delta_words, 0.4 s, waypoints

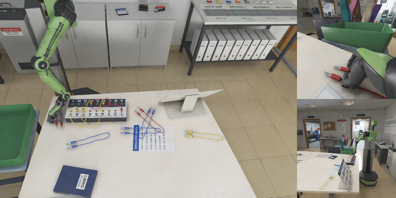R -559 1356 836, 20 83 -52, -93 -1 -36, 13, tips 17 27 106, 17 67 108, 6 43 74, -10 40 66. Base. Camera 1358, 6 77 63, 100 -8 0

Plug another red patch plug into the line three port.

R right 2 down 6 near 4 tipaway 0 close 1t500501501i500500500m500500500r500500500 B500500500
